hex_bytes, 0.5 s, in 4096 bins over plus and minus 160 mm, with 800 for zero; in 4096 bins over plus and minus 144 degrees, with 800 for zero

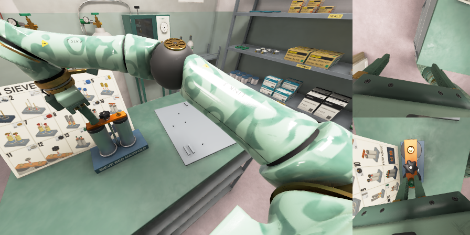R -265 262 307, 14 98 15, 71 1 -70, 16. L -515 229 -51, 0 100 0, 83 0 56, 110. Base. Head -34 40. Camera 461, 0 65 76, 100 0 0

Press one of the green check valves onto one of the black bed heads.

8068017E1800800800FFF800800800800800800000800800800800800
